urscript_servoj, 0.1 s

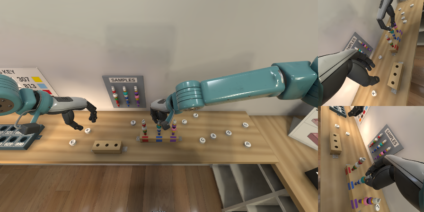R joints 103 25 -108 113 56 -52 63, 451 -3 140, 0 -1 -100, 77 64 -1, 5, tips 15 37 123, 24 58 125, 6 56 124. L joints 105 80 -101 131 78 -52 19, 410 264 187, 0 0 -100, -82 58 0, 30, tips 15 -24 125, 24 -69 125, 6 -69 125. Torso joints 348. Base. Head 0 45. Camera 136 0 547, 71 0 -71, 0 -100 0
servoj([1.7944, 0.4395, -1.8894, 1.9764, 0.9830, -0.9136, 1.1037]) # right
rq_move(242) # right
set_thumb([0.015, 0.037, 0.123]) # right
set_index([0.024, 0.058, 0.125]) # right
set_middle([0.006, 0.056, 0.124]) # right
servoj([1.8244, 1.3959, -1.7618, 2.2796, 1.3659, -0.9096, 0.3380]) # left
rq_move(174) # left
set_thumb([0.015, -0.024, 0.125]) # left
set_index([0.024, -0.069, 0.125]) # left
set_middle([0.006, -0.069, 0.125]) # left
set_torso([0.348])
set_base([0.000, 0.000, 0.0000])
set_head([-0.0001, 0.7853])

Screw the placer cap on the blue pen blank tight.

servoj([1.7663, 0.3237, -1.8448, 1.9931, 0.8904, -1.2740, 1.6097]) # right
rq_move(255) # right
set_thumb([0.017, 0.046, 0.120]) # right
set_index([0.023, 0.052, 0.123]) # right
set_middle([0.006, 0.052, 0.123]) # right
servoj([1.8284, 1.3981, -1.7589, 2.2806, 1.3714, -0.9130, 0.3355]) # left
set_thumb([0.016, -0.024, 0.125]) # left
set_torso([0.347])
set_base([0.000, 0.000, -0.0001])
